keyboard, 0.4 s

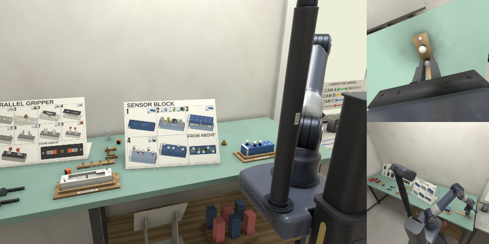R 610 556 1233, 0 100 -1, 29 -1 -96, 14. Base. Camera 586, 0 35 94, 100 1 0

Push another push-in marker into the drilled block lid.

> r16 w1 x14
